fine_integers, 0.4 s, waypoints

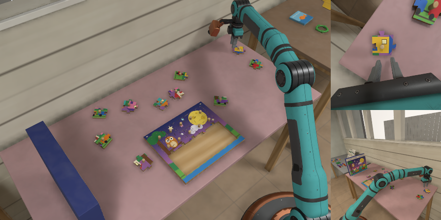R 988 -302 50, 0 0 -100, -90 43 0, 26. Camera -29 746 1099, 56 -33 -76, -51 -86 0
98830,-30220,5003,16803,-26537,-47,2611

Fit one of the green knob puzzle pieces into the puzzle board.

97184,-33755,2239,17011,-26418,-80,2611
